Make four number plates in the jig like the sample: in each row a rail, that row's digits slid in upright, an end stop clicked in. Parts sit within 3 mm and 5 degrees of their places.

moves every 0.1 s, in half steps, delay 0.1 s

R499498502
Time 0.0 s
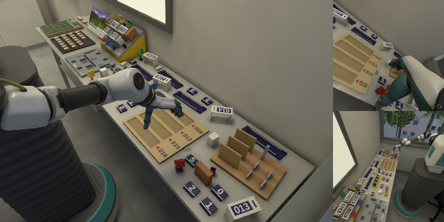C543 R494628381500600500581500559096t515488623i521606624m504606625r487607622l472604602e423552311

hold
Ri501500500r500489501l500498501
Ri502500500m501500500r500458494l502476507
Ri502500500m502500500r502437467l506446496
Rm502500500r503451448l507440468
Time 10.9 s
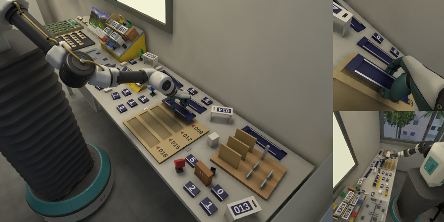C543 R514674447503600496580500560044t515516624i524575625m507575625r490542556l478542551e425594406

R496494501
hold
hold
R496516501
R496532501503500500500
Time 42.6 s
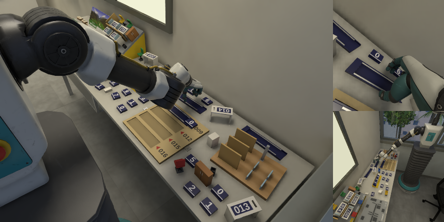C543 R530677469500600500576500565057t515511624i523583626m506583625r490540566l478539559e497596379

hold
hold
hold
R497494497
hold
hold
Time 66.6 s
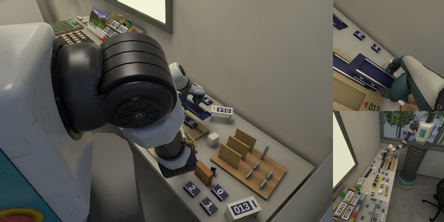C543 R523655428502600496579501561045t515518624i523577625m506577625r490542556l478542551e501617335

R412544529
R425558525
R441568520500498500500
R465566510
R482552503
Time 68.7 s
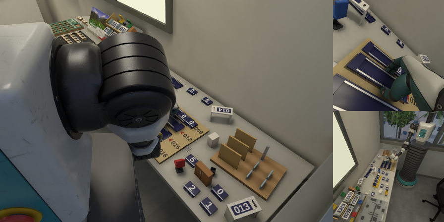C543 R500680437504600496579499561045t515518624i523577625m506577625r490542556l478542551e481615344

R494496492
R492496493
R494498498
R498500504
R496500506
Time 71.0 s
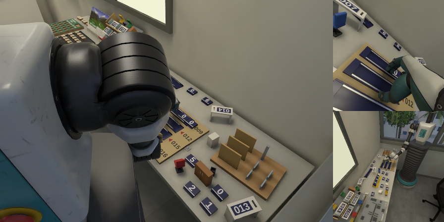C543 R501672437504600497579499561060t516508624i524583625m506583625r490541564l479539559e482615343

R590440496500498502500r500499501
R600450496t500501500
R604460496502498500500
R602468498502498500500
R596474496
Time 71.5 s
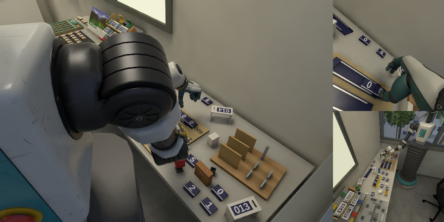C543 R526657437503600498578499562058t515510624i524583625m506583625r490540566l479539559e502615342

R578488497500498500500
R554502497
R528504498
hold
hold
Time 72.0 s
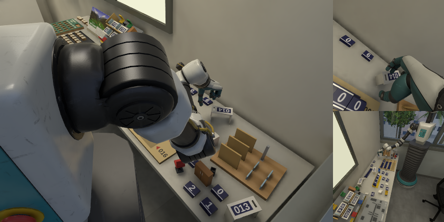C543 R544655437502600498577500564058t515510624i524583625m506583625r490540566l479539559e515611341

hold
hold
hold
R498498498
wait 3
B501501500
B504502499
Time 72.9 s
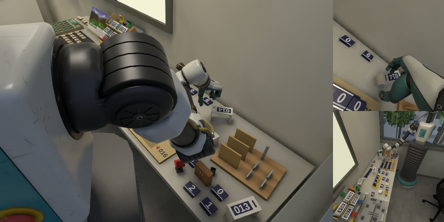C543 R544656437503600498577499563058t515510624i524583625m506583625r490540566l479539559e515611341

B509505498
B514508498
R494498502500500500500 B519511497
B523513496
B527515495
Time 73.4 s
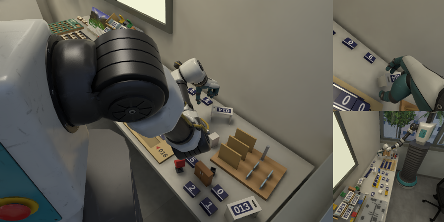C543 R541655440502600498578499563058t515510624i524583625m506583625r490540566l479539559e511611345

B531517495
B535519494
B538521493
R498498502 B542523493
B544525492
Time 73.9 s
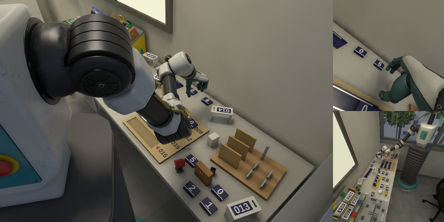C543 R531655454502600498579499561058t515510624i524583625m506583625r490540566l479539559e500611359

B547526492
B548527492
B551528491
B551528491
B552528491
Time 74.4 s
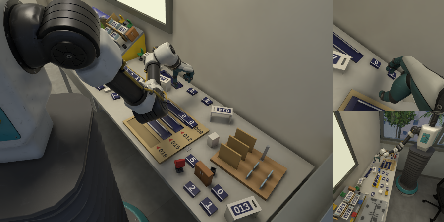C543 R517656474502600498581499559058t515510624i524583625m506583625r490540566l479539559e483611380

B552529491
B552529491
B551528491
B551528491
B548527492
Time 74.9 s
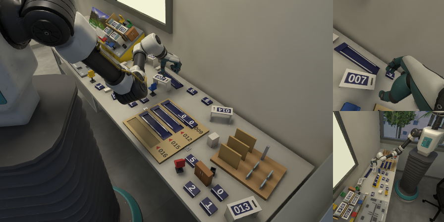C543 R503656496502600498583499556058t515510624i524583625m506583625r490540566l479539559e465611404

B546526492
B545525492
B542523492
B538521493
B535519494
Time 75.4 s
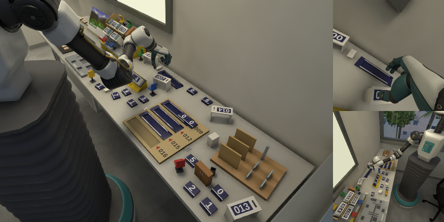C543 R491656516502600498585499553058t515510624i524583625m506583625r490540566l479539559e451611425

B532518495
B528515495
B523513496
B519511497
B514508498
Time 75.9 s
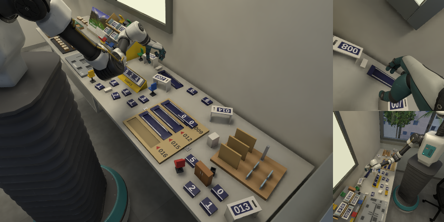C543 R483656530502600498586499552058t515510624i524583625m506583625r490540566l479539559e441611439

B510505498
hold
hold
hold
hold
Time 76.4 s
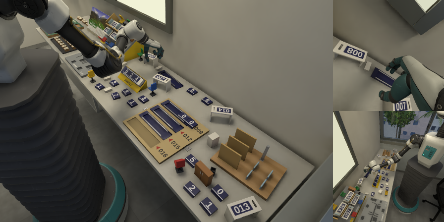C543 R481656534502600498586499551058t515510624i524583625m506583625r490540566l479539559e439611443

hold
hold
hold
hold
hold
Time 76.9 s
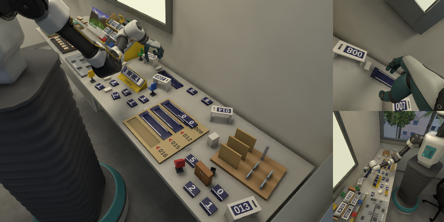C543 R481656533502600498586499551058t515510624i524583625m506583625r490540566l479539559e439611443

R502498498
R516502490
R533510483500498500500
R552518475502496502500
R565524470
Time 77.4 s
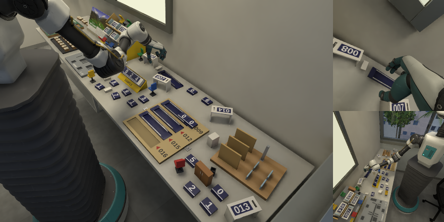C543 R486658531502600498585499552058t515510624i524583625m506583625r490540566l479539559e441610442

R571530466502498502500
R571538466502496502500
R558546473
R541554481502498502500
R520550490
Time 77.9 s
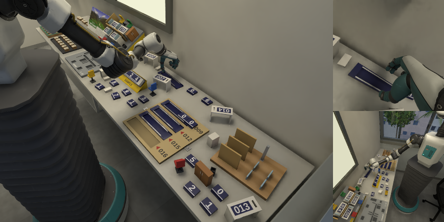C543 R504669524500600500584500554058t515510624i524583625m506583625r490540566l479539559e451607437

R507540494
R502520498
R498504498
hold
R498496498
R498498498
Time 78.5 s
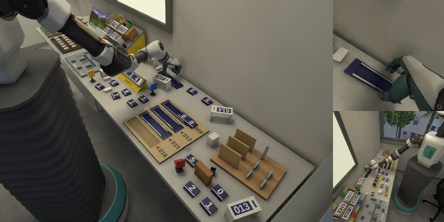C543 R506676523500600500584500555058t515510624i524583625m506583625r490540566l479539559e449607440

R496506499
R494516499
R494524499
R496526499
R498522498
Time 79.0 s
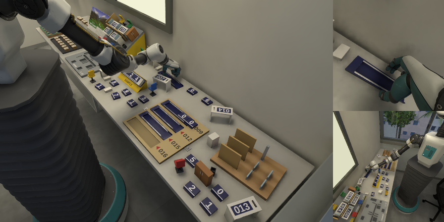C543 R506681523500600500584500555058t515510624i524583625m506583625r490540566l479539559e447607442

R498514498
hold
Rm501500500
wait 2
Rt500511500i500489500m500489500
Rt500510500i499495500m500496500r500500499
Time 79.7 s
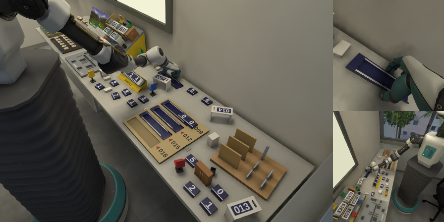C543 R506684523500600500584500555057t515510624i524583625m506583625r490540566l479539559e445607444

Rt501520497i499491499m500492498r500500497l500501498
Rt502526494i499489498m499491497l501500497
R500486498t502524495m499490497r500500497l501500497
R500464498t502525494i499485497m499487497r500500497l501501498
R498436498m500487497l500500498
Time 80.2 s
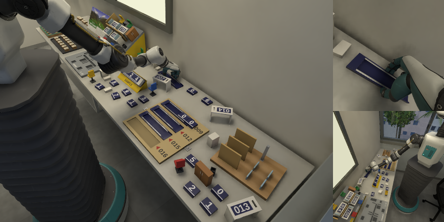C543 R505684523500600500584500555045t515518624i524578625m506578625r490540563l479539556e446607444

R494414499500498500500r500500497l500500498
R489402496500492500500l500500498
R485398495500486498500i498486498r500501497l500501498
R476412493498478498500
R467436491498472500500
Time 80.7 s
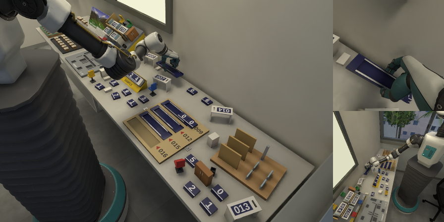C543 R504662522501600500581499559044t515518624i524577625m506577625r490540559l479540553e455605431

R461462490500468500500r500501498l500501499
R461484488500466498500
R463498488498466498500
R463506490498468500500r500501499l500501499
R472506494500478500500
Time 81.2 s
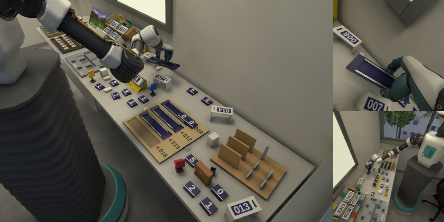C543 R495654519502600499560499580044t515518624i523577625m506577625r490542556l478541552e463600420

R487502497500490500500
hold
hold
R498498500500500500500
hold
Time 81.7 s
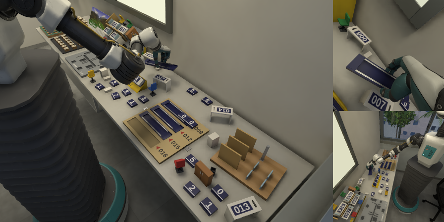C543 R491656518502600499552499585044t515518624i523577625m506577625r490542556l478542551e464600418

B500501498
B501505490
B503512479
R496494499 B504518468
B505524458
B507529449
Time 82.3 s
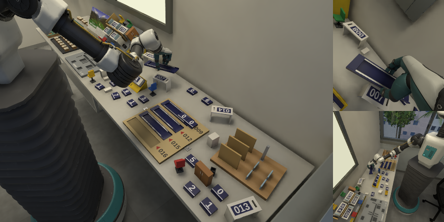C543 R493656511502600499557500582044t515518624i523577625m506577625r490542556l478542551e459600413

B508534441
B509537434
B510539429
B511542424
B512543421
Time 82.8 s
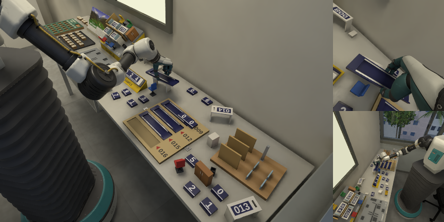C543 R494655483502600499574499567044t515518624i523577625m506577625r490542556l478542551e439600395

B512544420
B512543422
B511543423
B510540427
B509537433
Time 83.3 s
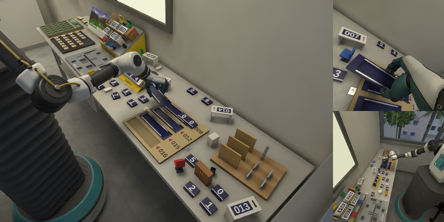C543 R486655448502600498590499543044t515518624i523577625m506577625r490542556l478542551e408600380

B509534439
B507529448
B506524456
B504519466
B503513477
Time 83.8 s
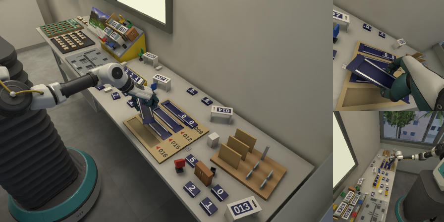C543 R474655425501600498598499522044t515518624i523577625m506577625r490542556l478542551e383600375

B501507488
hold
hold
Rt501525494i500486498m499488498r499501500
hold
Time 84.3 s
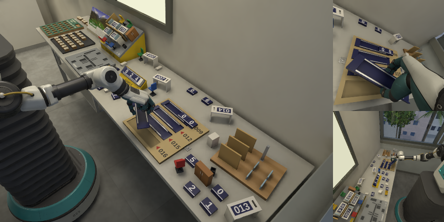C543 R472656420501600498598499518044t515518624i523577625m506577625r490542556l478542551e378600375

hold
hold
hold
hold
hold
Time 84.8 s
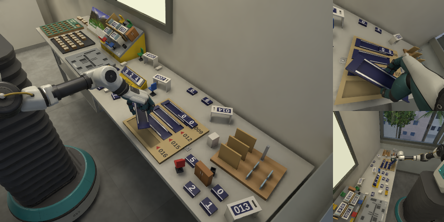C543 R471655420501600498598499518044t514518624i525577626m506577625r489543556l478542551e378600375

hold
R501508489500488500500
R506522478498474499500
R505538480498468499500
R503550490498466499500
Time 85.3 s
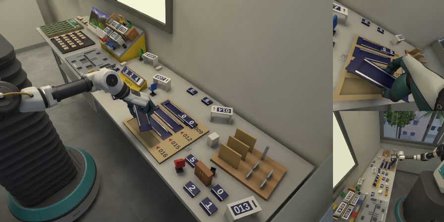C543 R472658418501600497596500527044t514518624i525577626m506577625r489543556l478542551e378598373

R501554498498466499500
R497554501498466499500
R497550501498468499500t503525494i498486497
R497544501498472499500
R499526502498482499500
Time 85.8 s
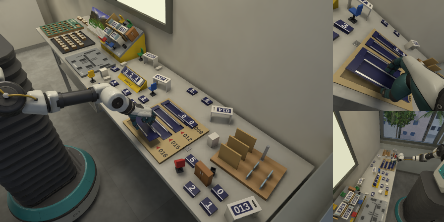C543 R473673416502600496584500554044t514518624i524577626m506577625r489543556l478542551e379601378

hold
hold
hold
hold
R497506501501502498500
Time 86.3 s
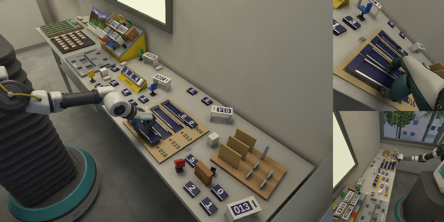C543 R473677416503600496579500561044t514518624i524577625m506577625r489543556l478542551e380602381

R495516502
R495516502503502499500
R497508501
R497502501
R496498500
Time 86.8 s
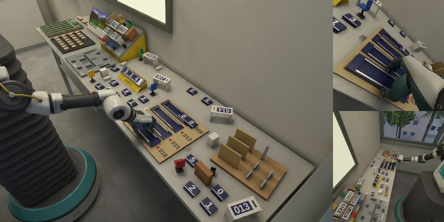C543 R472680416504600498580498560044t514518624i524577625m506577625r489543556l478542551e380603382

R492498498
R490496497
R495496502
R497498505
R495500509
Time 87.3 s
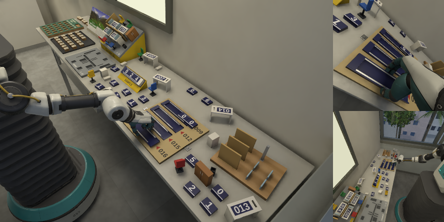C543 R471681416504600498580498560044t515518624i524577625m506577625r489543556l478542551e379603381

R494500510
hold
Rt504526494
R494498506500500500500
hold
hold
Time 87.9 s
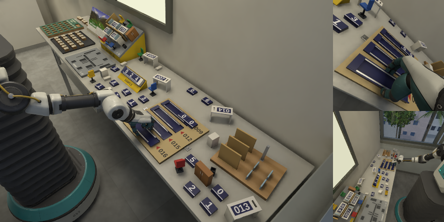C543 R471681417504600497580499560044t513518624i524577625m505577625r489543556l478542551e378604382

R497496501500500500500
hold
R498496503
hold
R497496501
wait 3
Rt504524495i499487498
Rt502512498i499494499m500494498
Rt500499500i500501500m500501500
Rt500498500i500502500m500502500
Rt500496500i500504500m500504500
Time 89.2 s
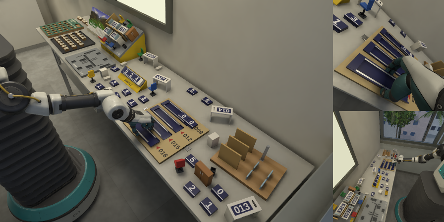C543 R471681416504600497580499560048t514516624i524578625m506578625r489543556l478542551e379604382

Rt500494500i500505500m500505500r500498502l500499502
Rt501495500r501497504l500499503
Rt501498500i500501500m500501500r500498507l501498506
Rr500499505l501499504
R494484510t500501500r500499503l500500503
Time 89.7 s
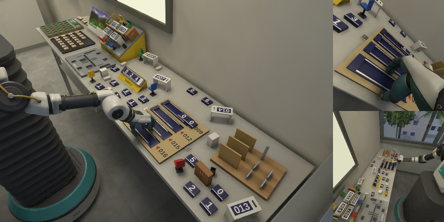C543 R471681416504600497580499560058t515510624i524583625m506583625r490540562l478540555e378604382

R489462524r500500502l500500502
R481452549502500501500m501500500r500500502
R471452576r500500502
R465462595501502503500r500500502l501500501
R463474603
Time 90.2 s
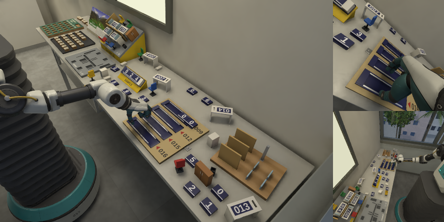C543 R467672429504600498580499560057t515511624i524582625m507583625r490540565l478540558e376605381

R462484607502502501500
R461490606502502501500l500499501
R461494606
R462496607501502503500
R461500606
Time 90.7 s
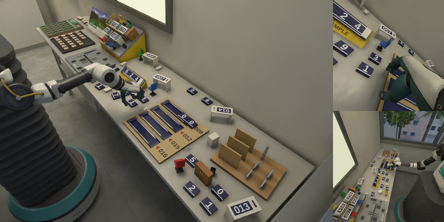C543 R456669457502600498582499558057t515511624i524582625m507583625r490540566l479539560e369615399

R462500605502502501500
R462504605
R465506599502502501500
R468512585
R476518562
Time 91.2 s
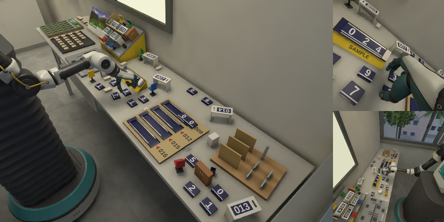C543 R447671484500600500583500556057t515511624i524582625m507583625r490540566l478539560e361619425

R484516537
hold
R497498501502500501500
R498496499
Rt500501500i500499500m500499500
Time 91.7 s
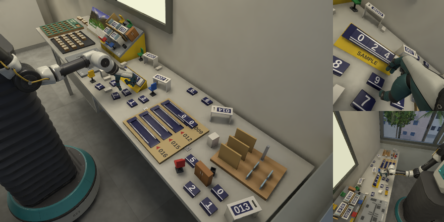C543 R444674491500600500583500556057t515511624i524582625m507583625r490540566l478539560e359618433

R497510501t500505500i500495500m500495500
R497532501
R498542499t500502500i500499500m500499500
R498536499t500508499i500496500m500496499r500500499l500500499
R498526499t500499500i500499500m500499500r500501500l501500500
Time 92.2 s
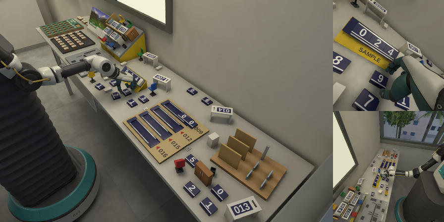C543 R444680491500600500583500556049t515515624i524579625m507579625r490540566l478539560e359618433

R497516501t501509499i500494499m500494499r500501499l501500499
R497508501t500498500i500501500m499500500r500500501l500500501
Ri500501500m500501500
hold
Ri500502500
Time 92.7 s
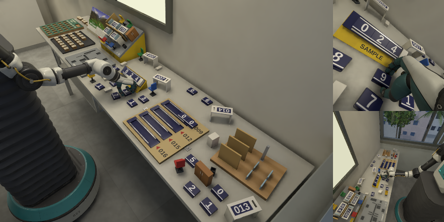C543 R444684491500600500583500556043t515518624i524576625m506576625r490540567l478539560e360618434

Rt500501500i500500501m500499500
Rt500512500i500489500m500489500
Rt500508500i500491500m500491500
Rt500506499i500497499m500498499r500500499l501500499
Rt500506499i500499499m500499499r500500497l501501498
R497488501t501509499i499496499m500497499l501500497
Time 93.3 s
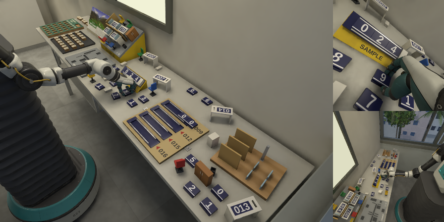C543 R445684491500600500583500556033t515523624i524570625m507570625r490540566l479539560e360618434

R498470499t501510498m500495499r500500497
R501448498t501510498i499495499r500500497l500500498
R501430494500498500500t501511498i500494499m499494499l500501498
R506430485501494498500t501512497m499493498r500501498l500501498
R514442471501488498500t501513497i499493499m500492498r500501498l500501498
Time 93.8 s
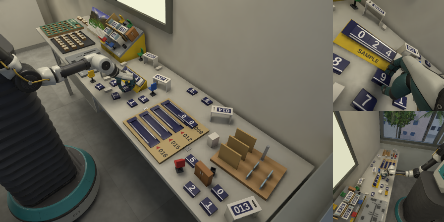C543 R445675490500600500582500557030t515525624i523570625m506571625r490540562l479540556e359619432

R518466464501484498500t501515496i499492498r500501498
R517490466502484497500t501516496i499491498m500491497r500501498l500501498
R511502476501488498500
R503500490t502518495i499491498m499489496r500501498
hold
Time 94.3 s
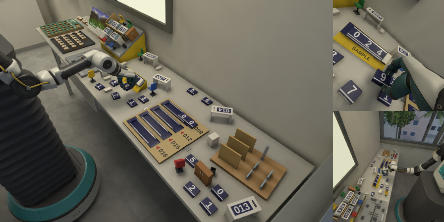C543 R449668482502600501575498566030t515525624i524569625m507570625r490541559l478541553e363619422

Rt502520494i499490497m499488496l500500499
Rt502521494i499489497r499501499
B500498500
B501492498
B503484497
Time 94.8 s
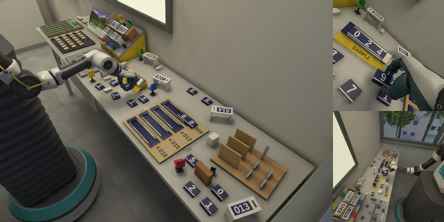C543 R449668482502600501575498566029t514525624i524569625m506570625r490543557l478541552e364619422

Rt503522494r500500499l500501499 B505475495
R504500497502500501500 B506467493
B507460492
B508455491
B508451490
